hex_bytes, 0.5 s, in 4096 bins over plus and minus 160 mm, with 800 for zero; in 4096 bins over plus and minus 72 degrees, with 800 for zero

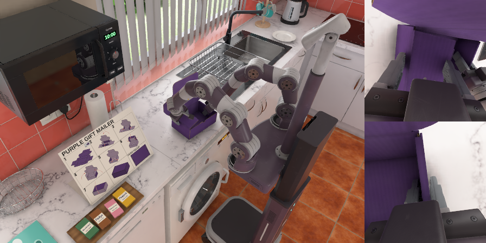R 177 1198 1354, -28 86 42, 69 -12 71, 20. L 23 1122 1217, 21 85 49, 61 -50 61, 72. Base. Camera 2137, 2 69 73, 100 -2 0

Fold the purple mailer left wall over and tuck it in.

7FE8037FC800800800D6B7F573D8719357EE85165D800800800
